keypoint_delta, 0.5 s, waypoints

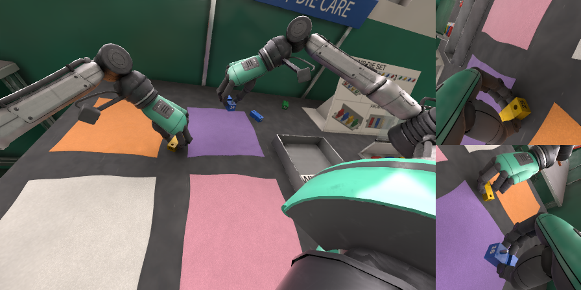R 85 231 417, -9 96 25, -94 -1 -33, 18, tips 14 32 124, 22 64 125, 6 64 125, -10 43 56, -22 42 51. L -67 324 298, 8 97 25, -95 0 32, 18, tips 15 -31 124, 23 -63 125, 7 -63 125, -10 -40 58, -21 -40 53. Base. Head -37 33. Camera 343, 14 72 68, 98 -19 0

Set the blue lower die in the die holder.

R500501497486499496514499506t505535483i498481493m499482492r500500500l500500500 L500476499514501496486501505t504464483i498521492m499519491r500498498l500499499 B500500500
